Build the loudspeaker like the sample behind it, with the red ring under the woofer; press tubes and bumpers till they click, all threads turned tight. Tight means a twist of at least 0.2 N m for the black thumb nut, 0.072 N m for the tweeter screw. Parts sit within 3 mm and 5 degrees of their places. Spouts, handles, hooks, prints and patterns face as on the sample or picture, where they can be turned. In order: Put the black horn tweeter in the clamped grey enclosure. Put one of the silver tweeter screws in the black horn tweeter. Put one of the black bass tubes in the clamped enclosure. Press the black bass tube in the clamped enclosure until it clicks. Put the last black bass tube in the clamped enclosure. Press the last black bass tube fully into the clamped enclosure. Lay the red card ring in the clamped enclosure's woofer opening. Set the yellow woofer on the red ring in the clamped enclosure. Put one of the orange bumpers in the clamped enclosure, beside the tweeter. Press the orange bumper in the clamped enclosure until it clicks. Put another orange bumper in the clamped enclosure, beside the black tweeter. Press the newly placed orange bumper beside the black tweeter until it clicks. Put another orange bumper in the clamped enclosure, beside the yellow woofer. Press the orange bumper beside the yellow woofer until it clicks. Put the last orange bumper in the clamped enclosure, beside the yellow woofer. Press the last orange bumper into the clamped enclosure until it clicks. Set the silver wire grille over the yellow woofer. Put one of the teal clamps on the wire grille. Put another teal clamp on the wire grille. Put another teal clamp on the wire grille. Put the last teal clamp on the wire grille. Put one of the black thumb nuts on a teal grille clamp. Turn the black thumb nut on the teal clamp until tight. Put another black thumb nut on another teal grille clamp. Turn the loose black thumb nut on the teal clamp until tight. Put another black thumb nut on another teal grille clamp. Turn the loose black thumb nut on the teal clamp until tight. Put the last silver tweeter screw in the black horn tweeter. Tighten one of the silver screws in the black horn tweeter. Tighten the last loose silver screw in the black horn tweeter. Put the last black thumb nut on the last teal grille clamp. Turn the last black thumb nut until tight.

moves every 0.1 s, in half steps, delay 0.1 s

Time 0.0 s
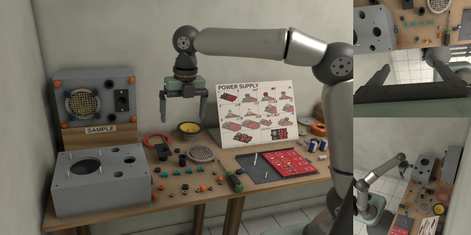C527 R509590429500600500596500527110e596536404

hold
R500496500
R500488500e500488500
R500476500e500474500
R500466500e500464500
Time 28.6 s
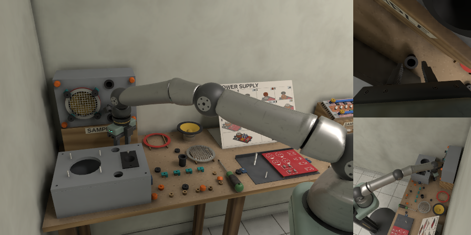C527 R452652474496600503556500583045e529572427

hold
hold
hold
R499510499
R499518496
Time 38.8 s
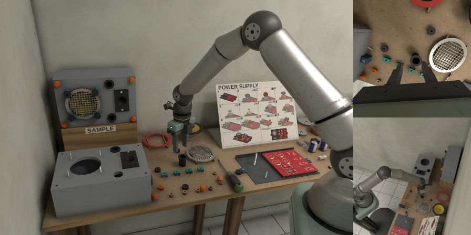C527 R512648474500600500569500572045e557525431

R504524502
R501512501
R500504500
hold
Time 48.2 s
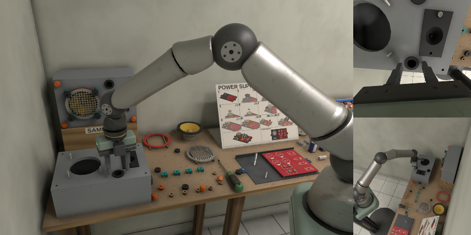C527 R460634419500600500590500544041e534528397

hold
hold
R500502500
R500508500
R500516500
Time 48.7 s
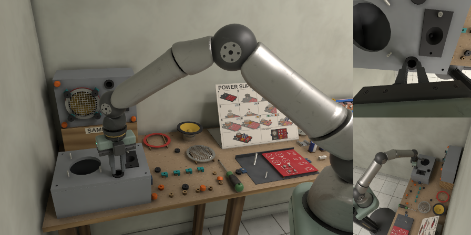C527 R460634420500600500590500544020e534528397

R500520500
R500522500
R500530500
R501540499
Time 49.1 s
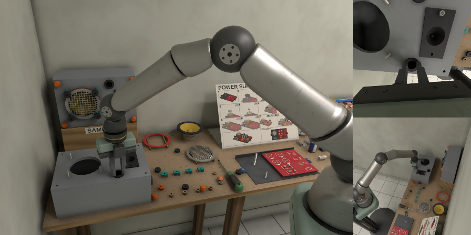C527 R460636420500600500590500544020e533529397

R501546499
R501552499
hold
hold
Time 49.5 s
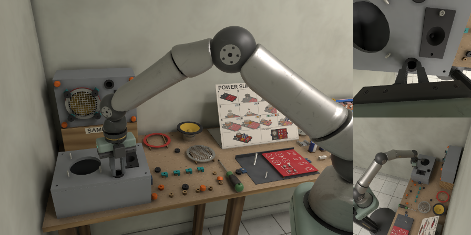C527 R460636420500600500590500544020e533530397

R500526500
R500500500
R500486503500498500500
R500472506501494501500
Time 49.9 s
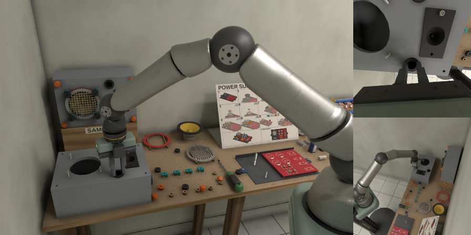C527 R460635420501600500589500545020e533529397

R505466517501484501500
R512470533500472500500
R515474554500466500500
R519480570500464500500
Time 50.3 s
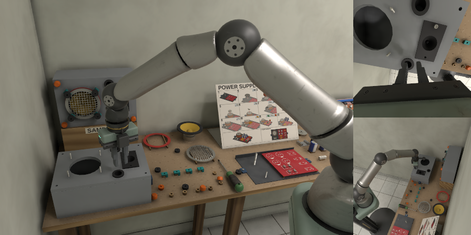C527 R461628425500600500581500558020e536526399

R525488586500464500500
R529494596500466500500
R530502600500466500500
R530510600499468499500
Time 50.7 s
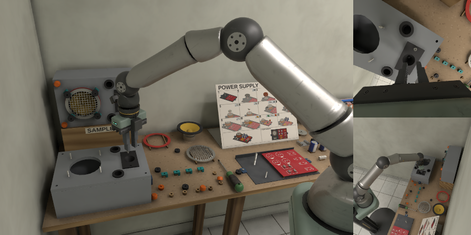C527 R467626445500600500563500578020e540526410

R529516601499470499500
R529520601500470500500
R528526597501470501500
R529532596501470501500
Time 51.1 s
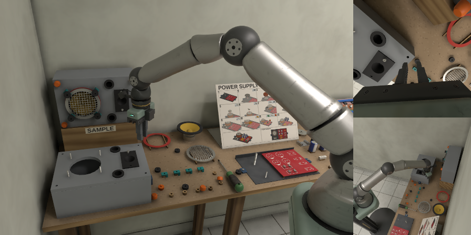C527 R475630470500600500539500592020e544534426

R529538596500468500500
R526542593500468500500
R525550589500468500500
R524558582500466500500
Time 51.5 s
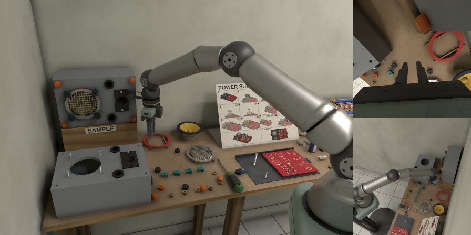C527 R480638488500600500519500598020e546544436

R522566567501466501500
R517570553501468501500
R509564533500476500500
R504556519500486500500
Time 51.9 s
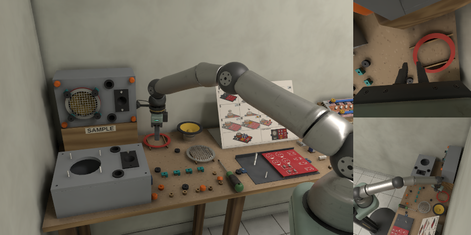C527 R485655503500600499492501600020e547564446

R501538507503494500500
R500524503
R500512500
R500504500
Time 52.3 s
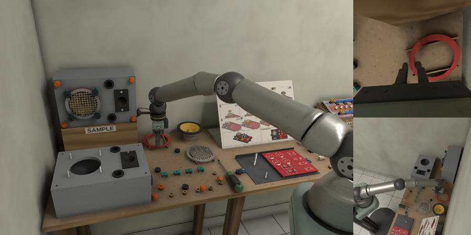C527 R485661504500600500489500599020e547569447

hold
hold
R499508499
R499516499
R497518500
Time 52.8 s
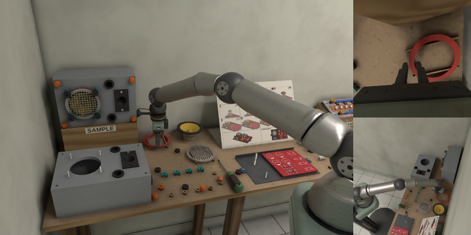C527 R485662504500600500489500599020e546570447

R497512500
R500506500
hold
hold
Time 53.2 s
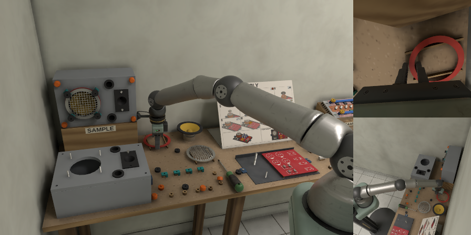C527 R485664504500600500489500599020e546572447

R500500500499500501497
hold
R500500500500500500497
hold
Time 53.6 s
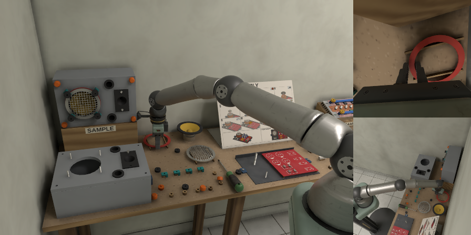C527 R485664504500600500489500599015e546572447

R500500500500500500497
R500500500
R500500500500500500497
hold
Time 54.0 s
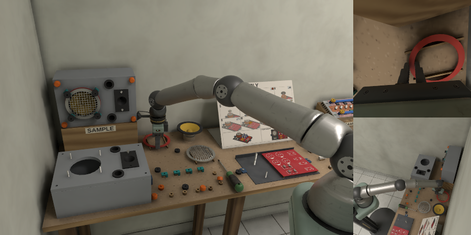C527 R485664504500600500489500599013e546572447

hold
hold
R499486499
R500468494
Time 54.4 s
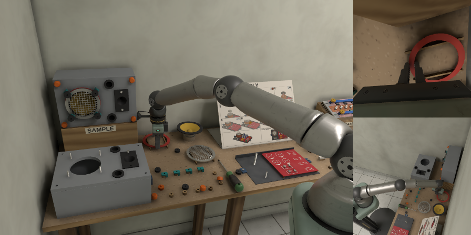C527 R485664504500600500489500599011e546572447

R505444479
R508430462
R511426441
R511432424
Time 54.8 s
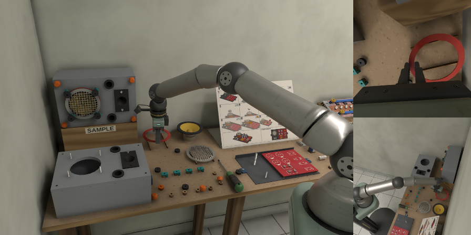C527 R486653499500600500489500599011e548558445

R509438415e521402464
R506446412
R503452410
R495454406
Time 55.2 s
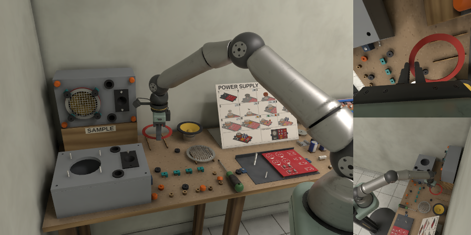C527 R488638479500600500489500599011e553531433

R488456408
R482460407
R474464407
R462466410
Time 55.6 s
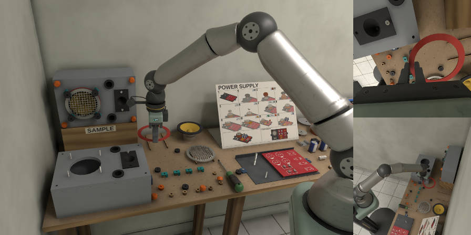C527 R484628457500600500489500599011e553521422

R452470413
R444472416
R436476423
R428482428
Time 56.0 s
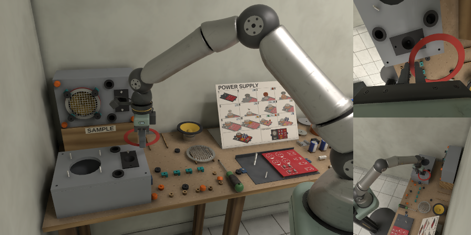C527 R473622438500600500489500599011e547520413

R420488435
R416494442
R410500450
R407506456
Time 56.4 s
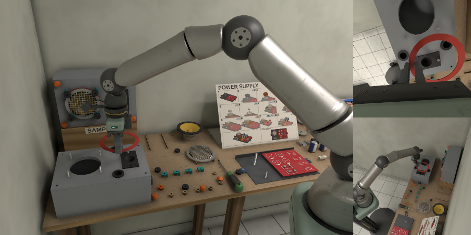C527 R457619426500600500489500599011e539526408

R409516461
R416526469
R436536478
R458540487
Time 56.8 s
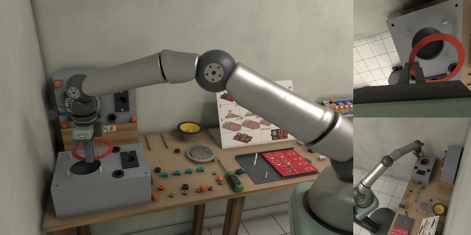C527 R436624416501600500489500599011e522552401

R479532495
R492522500
R499510501
R499502501
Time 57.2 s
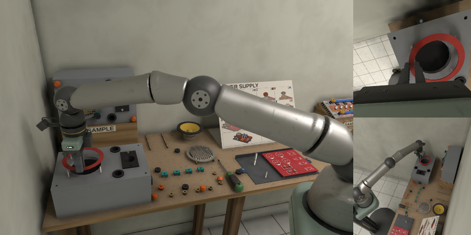C527 R432630415500600500489500599011e520558400

hold
hold
R503500500
R506502503
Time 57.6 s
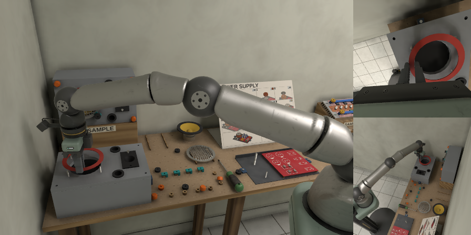C527 R432630415500600500489500599011e520558400

R503506503
R501514501
R500522500
R500526500
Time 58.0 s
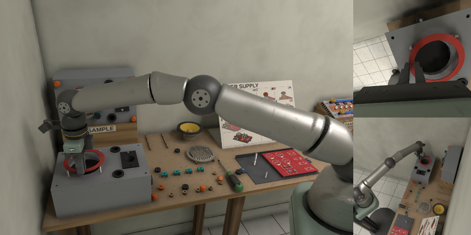C527 R432633416500600500489500599011e520558400

R500522500
R500512500
R500506500
hold
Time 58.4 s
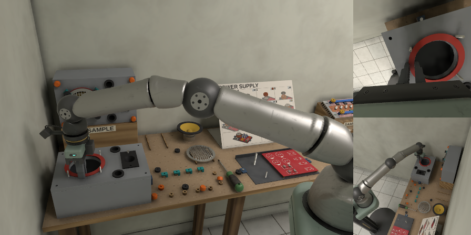C527 R432637416500600500489500599011e519560400

hold
hold
R500500500500500500510
hold
hold
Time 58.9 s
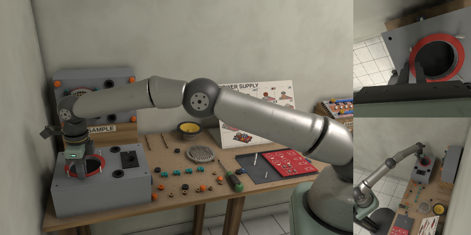C527 R432637416500600500489500599021e519560400

hold
R501492501
R503478503
R512464516500502500500
R528452536501508501500
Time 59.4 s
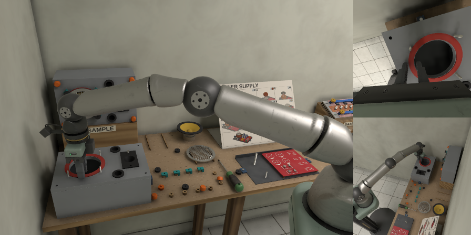C527 R433633416500600500490500599021e521556401

R545450557500510503500
R556458568500508503500
R561470577501508501511
R562476581500508500500
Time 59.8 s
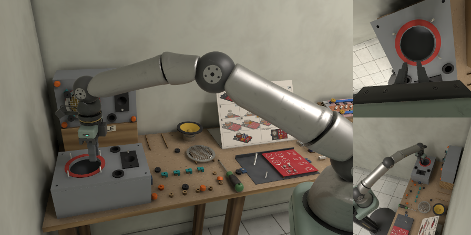C527 R443624429498600500496499600022e530540409

R562482581499506501514
R564488580500506500500
R564490580501506501513e544470541
R562494581501506501500
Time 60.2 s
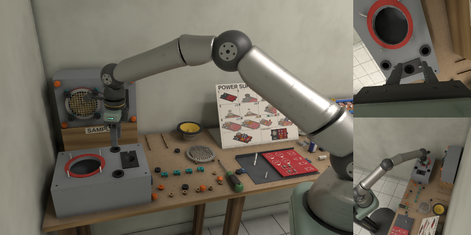C527 R458620447497600501502499600059e541531418

R564498583500506500508
R564500580500506500500
R565502582500504503500
R565502582500504503500
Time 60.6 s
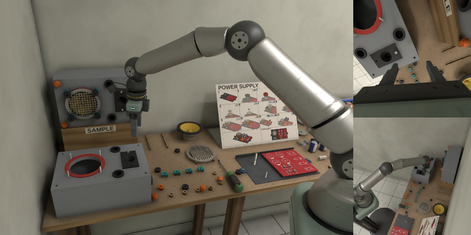C527 R472619466496600501506499600067e550527426

R562506581500506500500
R562508581500506500500
R565512582500504500500
R565514582500506500500
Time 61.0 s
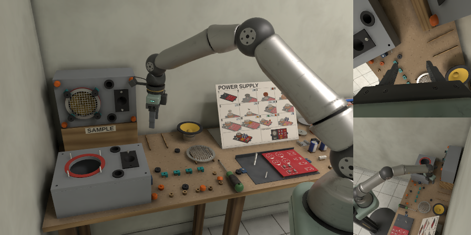C527 R485621482495600501509499600067e555528432

R562516579501506501500
R564518580500506503500
R564522580500506503500
R561528580501506501500
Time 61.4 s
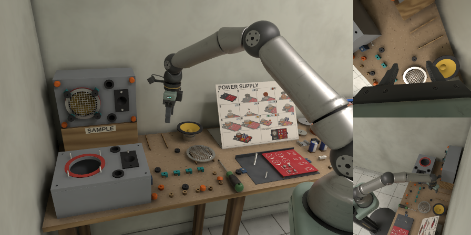C527 R499624500494600501514500599067e562531441

R558532577501506501500
R560538576500506500500
R556546571499508501500
R550552563500508503500
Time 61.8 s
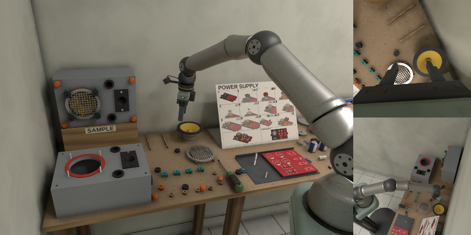C527 R513631517493600501518500598067e568539450

R539556548501508501500
R523556531501506501500
R512546516
R505530506
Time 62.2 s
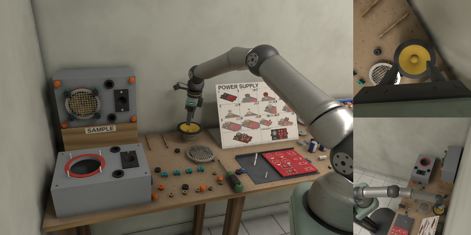C527 R522645529492600502524501597067e571552457

R500516500
R499508499
hold
hold
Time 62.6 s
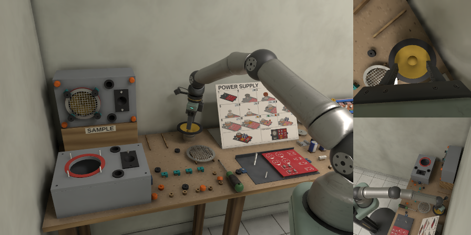C527 R522648529492600502524500597067e571553458

R499508501
R499518501
R499520501
R500514500
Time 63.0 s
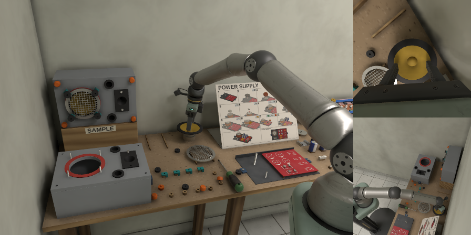C527 R522650529492600502524500597067e571554458

R500508500
hold
hold
R500502500500500500511
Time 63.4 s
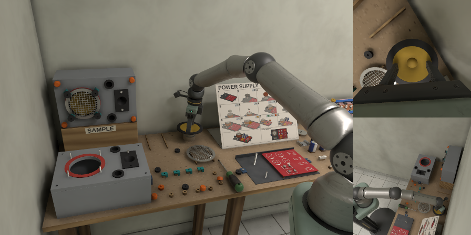C527 R522652529492600502524500597067e570555458

R500502500500496500500
R500502500500494500500
hold
hold
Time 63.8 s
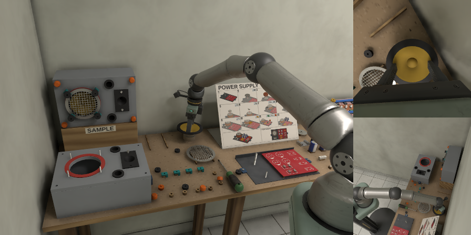C527 R522652529492600502522500598074e571556459

R500488500
R499472496
R492442483
R483424464
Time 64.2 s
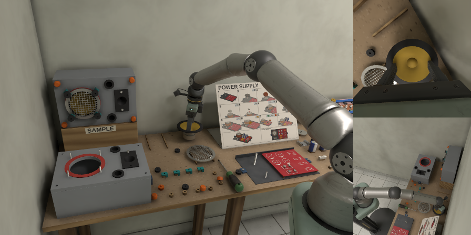C527 R522648528492600502521500598074e571554458

R475424447
R470432432
R463438425
R459444421e496438455
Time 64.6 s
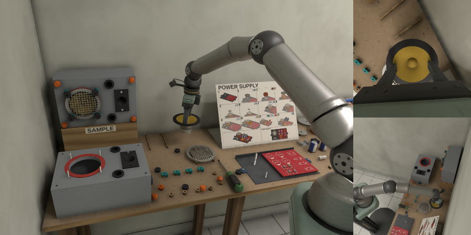C527 R514631513492600502521500598074e569534447

R456452421500502500500
R452456419
R448460417
R448464420
